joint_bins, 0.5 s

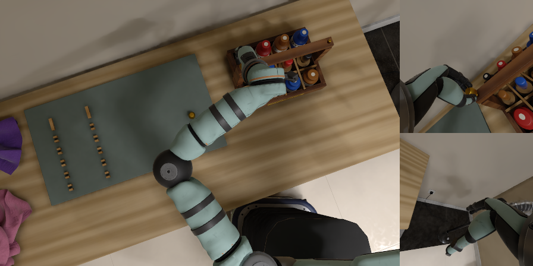R joints 126 121 -97 131 -124 89 -152, 418 -405 1052, 0 0 -100, 96 -30 0, 81, tips 13 -10 103, 18 89 104, 3 90 105. L joints 89 62 -57 96 93 -111 108, 623 238 1008, 2 2 -100, -92 -38 -2, 16, tips 13 -24 104, 18 -52 105, 3 -53 105. Torso joints 181. Base. Camera 315 356 1978, 12 0 -99, 1 -100 0

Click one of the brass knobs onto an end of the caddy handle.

128 128 128 128 128 128 128 255 128 128 128 128 128 128 128 128 128 124 127 126 131 120 130 130 2 128 128 128 128 128 128 128 128 128 128 128 128 128
